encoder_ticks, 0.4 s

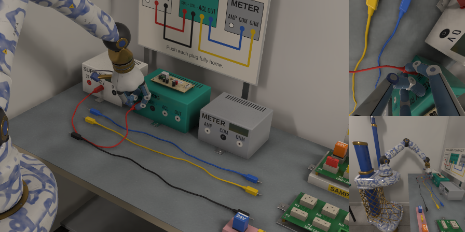R joints -34 50 -37 95 49 31 -26, 630 61 49, 31 -2 -95, 95 -4 31, 17, tips 0 26 106, 11 -2 141, -12 0 142. Torso joints 529. Base. Camera -469 -754 863, 72 45 -53, 55 -83 6
1666,2618,1626,3134,2600,2402,1758,17,0,26,106,11,-2,141,-12,0,142,529,0,0,2048

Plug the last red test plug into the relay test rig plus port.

1665,2612,1629,3145,2602,2394,1754,2,0,26,106,-7,1,132,7,0,132,529,0,0,2048
